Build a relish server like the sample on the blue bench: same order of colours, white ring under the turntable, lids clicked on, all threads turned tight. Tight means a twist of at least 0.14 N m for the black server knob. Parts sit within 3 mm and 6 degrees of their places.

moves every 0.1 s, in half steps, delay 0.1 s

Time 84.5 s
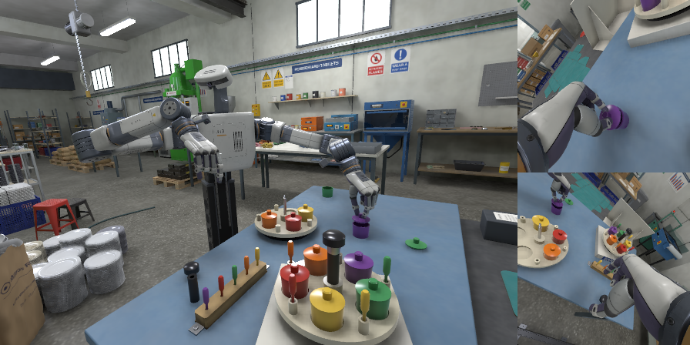C513 R459545431500600500580500440047t515504624i515589625m506543574r490540566l478539560e360520454 L579586442500600500453500588004t515468624i516442626m507456565r490458558l479459553e582542546

L500522500
L500518500
L500518500t502492498r500500501
L501520501t502491498i501508498r501500500
L501522501t502489497i501509497m500499499r500500499l500500499
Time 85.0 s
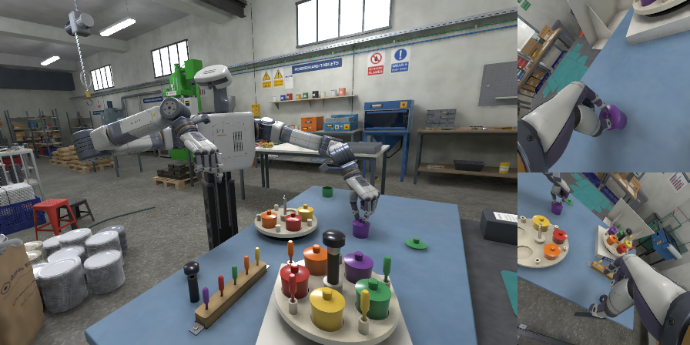C513 R459545432500600499580499440047t515504624i515589625m506543574r490540566l478539560e360520454 L579589442501600499453501588004t515468624i516442625m507456565r490458558l479459553e581544546

L501522501t502488497i501510497m500499498r500499498l500499499
L501524501t502487496i501511496l500499498
L501526501t503486496i502512496
Lm500500499r500500499
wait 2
L503492500t501486496i502513495
L501476504
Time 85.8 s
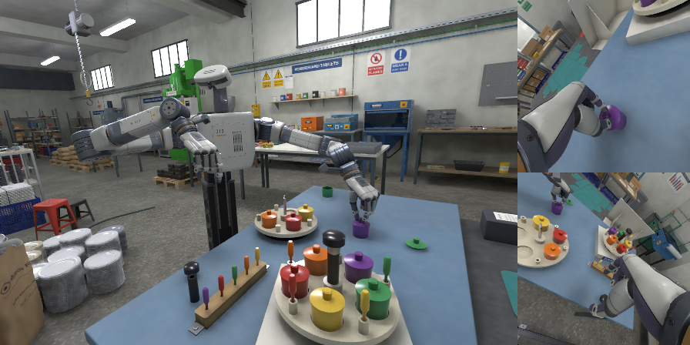C513 R459545432500600499580499440047t515504624i515589625m506543574r490540566l478539560e360520454 L579589442501600499453502588004t515468624i516443625m507455563r490457556l478458551e581544546

L493442513500502500500t501488497i502511496
L478414529500506500500t501492499i501507498
L460412553500508500500t501493498m500500501r500500501l500500501
L445432570500510500500t501491498i501508498e523472547
L435458577500510500500t502490497i502510497e520480550
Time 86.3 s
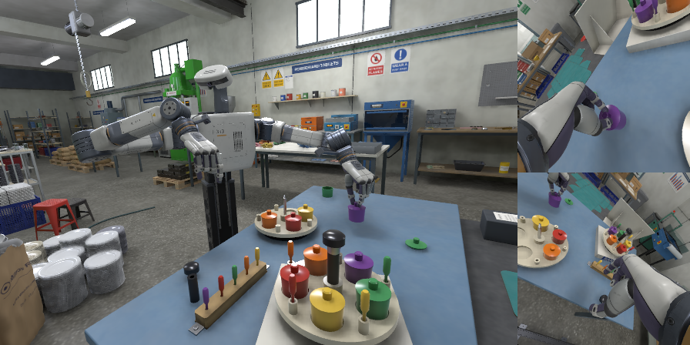C513 R459545431500600500580499440047t515504624i515589625m506543574r490540566l478539560e360520454 L573572450501600500457501590004t514468625i516442626m507455563r490457557l478458551e586538553

L424472577501508501500t502489497i502512496m500500499r500500499e514486540
L411482572501508501500t502488496i502513495l500500499
L403488564501510501500t502486496i502514495
L396494554503510500500
L393496542503510500500i502513495
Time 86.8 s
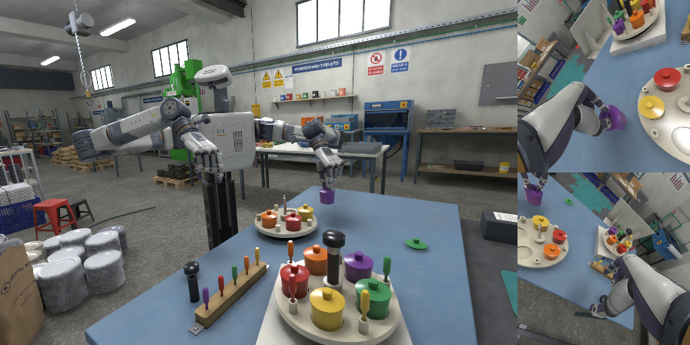C513 R459545431500600500580500440047t515504624i515589625m506543574r490540566l478539560e360520454 L554566467501600499463501593004t515468624i516443626m507455563r490457556l478458551e588536560

L389498529501510501500
L387498518501508501500e478504435
L384502507500508500500e467504417
L387508495500508500500e458510410
L393524487501510501500e450520414
